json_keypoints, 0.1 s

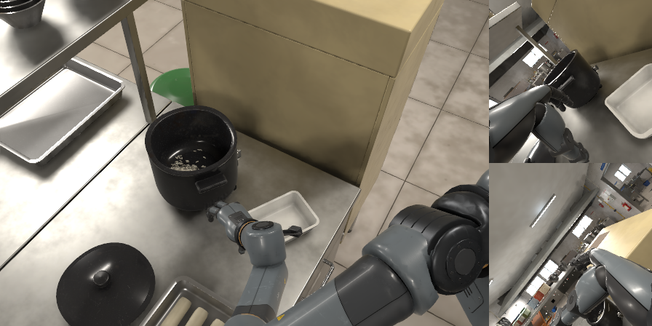R 463 -73 651, -22 97 6, 97 22 7, 96, tips 17 -13 122, 29 106 124, 6 107 125, -18 107 121. L 379 436 148, 16 16 -97, -95 -26 -20, 83, tips 17 3 124, 28 -96 125, 6 -97 125, -17 -96 121. Camera -169 526 1120, 60 -13 -79, -22 -97 -1
{"right": {"points": [490.4, -189.8, 644.1, 406.9, -85.9, 647.2, 519.8, -60.2, 655.1], "thumb": [16.8, -12.7, 121.9], "index": [29.1, 105.9, 123.5], "middle": [5.6, 107.0, 124.6], "ring": [-18.0, 106.8, 121.1]}, "left": {"points": [359.3, 416.7, 265.0, 330.0, 422.4, 137.9, 427.2, 449.0, 158.2], "thumb": [16.9, 3.0, 123.9], "index": [28.1, -96.1, 124.9], "middle": [5.6, -96.6, 124.7], "ring": [-17.0, -96.3, 121.1]}}

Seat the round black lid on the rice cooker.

{"right": {"points": [490.4, -189.4, 644.1, 406.9, -85.5, 647.2, 519.8, -59.8, 655.1]}, "left": {"points": [365.3, 463.1, 264.9, 330.4, 472.7, 139.3, 426.1, 506.8, 157.8], "thumb": [17.0, 2.9, 123.9], "index": [28.4, -96.5, 124.9], "middle": [5.6, -96.7, 124.7], "ring": [-17.0, -95.8, 121.1]}}
